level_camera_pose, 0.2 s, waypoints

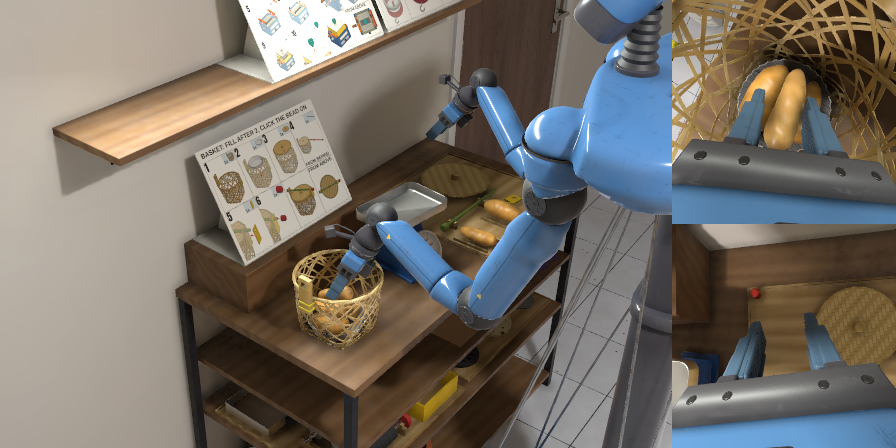R 286 1083 2233, -49 81 32, 55 0 84, 45. L 0 1240 1683, -47 88 -5, 30 21 93, 43. Base. Camera 2140, 0 53 85, 100 0 0
R571771808451581532555500584045 L500810671453588495530521593043 B500500500

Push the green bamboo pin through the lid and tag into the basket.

L500808671
